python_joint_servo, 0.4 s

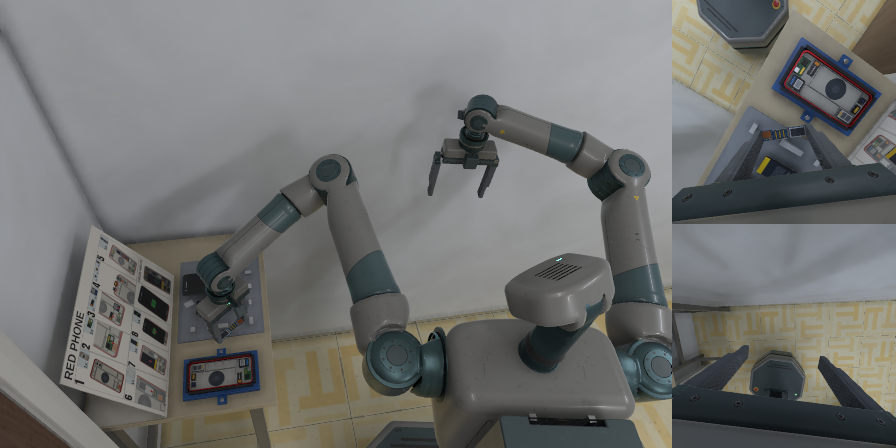R joints 107 10 -87 80 -75 98 -108, 618 23 289, 0 0 -100, 0 -100 0, 128. L joints 102 12 107 120 89 68 101, 303 621 56, 0 0 -100, -78 63 0, 78. Torso joints 643. Base. Camera -321 378 1225, 65 -2 -76, 2 -100 4
right.servo_j([1.863, 0.178, -1.520, 1.402, -1.304, 1.716, -1.890])
right.gripper.move(0.128)
left.servo_j([1.781, 0.214, 1.862, 2.096, 1.561, 1.182, 1.756])
left.gripper.move(0.078)
torso.move(0.643)
base.move(0.000, 0.000, 0.000)

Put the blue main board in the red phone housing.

right.servo_j([1.863, 0.179, -1.520, 1.402, -1.304, 1.716, -1.892])
left.servo_j([1.770, 0.356, 1.830, 2.173, 1.604, 1.191, 0.905])
left.gripper.move(0.073)
